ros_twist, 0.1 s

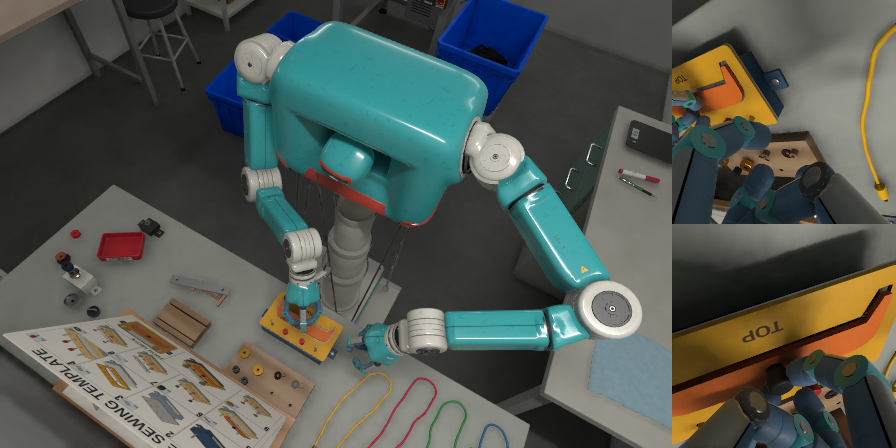R 389 56 900, 42 27 -86, 72 48 50, 0, tips 0 24 85, 11 0 120, 0 18 123, -12 0 120. L 401 206 966, 16 -44 -88, -30 83 -47, 0, tips 0 -23 85, 20 0 123, 0 -18 123, -20 0 123. Base. Camera 680 231 1855, -51 -22 -83, -49 87 8

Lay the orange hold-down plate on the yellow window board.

right_twist: {linear: {x: 0.000, y: 0.000, z: 0.000}, angular: {x: 0.00, y: 0.00, z: 0.00}}
right_gripper: {position: 0.000}
right_thumb: {thumb_x: 0.000, thumb_y: 0.000, thumb_z: 0.000}
right_index: {index_x: 0.012, index_y: 0.000, index_z: -0.003}
right_middle: {middle_x: 0.000, middle_y: 0.000, middle_z: 0.000}
right_ring: {ring_x: -0.015, ring_y: 0.000, ring_z: -0.001}
left_twist: {linear: {x: 0.000, y: 0.000, z: 0.000}, angular: {x: 0.00, y: 0.00, z: 0.00}}
left_gripper: {position: 0.000}
left_thumb: {thumb_x: 0.000, thumb_y: 0.000, thumb_z: 0.000}
left_index: {index_x: 0.000, index_y: 0.000, index_z: 0.000}
left_middle: {middle_x: 0.000, middle_y: 0.000, middle_z: 0.000}
left_ring: {ring_x: 0.000, ring_y: 0.000, ring_z: 0.000}
cmd_vel: {linear: {x: 0.000, y: 0.000}, angular: {z: 0.00}}
